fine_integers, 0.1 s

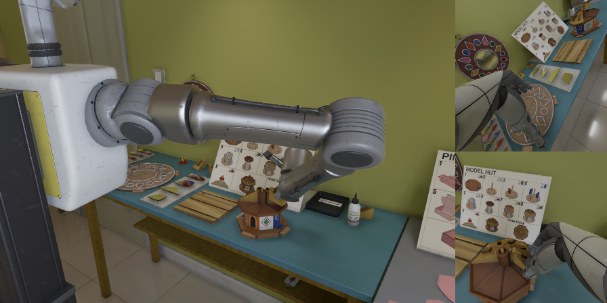R 557 -337 137, 7 46 -88, 99 -15 0, 0, tips 18 39 122, 20 61 124, 7 48 68, -11 46 60. L 498 402 222, 0 0 -100, -82 57 0, 104, tips 9 10 133, 25 -112 135, 6 -113 135, -11 -113 131. Base. Camera -396 -704 650, 81 48 -33, 50 -86 -3
55672,-33669,13687,-21068,-18080,-5270,0,1780,3919,12211,1981,6112,12388,698,4811,6762,-1068,4563,6012,49767,40215,22204,14471,-27852,-32,10370,876,997,13307,2489,-11242,13486,646,-11261,13530,-1138,-11319,13131,0,0,0

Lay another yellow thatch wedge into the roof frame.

55628,-33397,13406,-21372,-17729,-5471,0,1820,4764,11920,2084,5336,12030,697,4781,6833,-1065,4529,6079,49757,40237,22207,14472,-27850,-13,10370,877,991,13309,2491,-11246,13485,646,-11255,13532,-1138,-11318,13131,-1,0,0
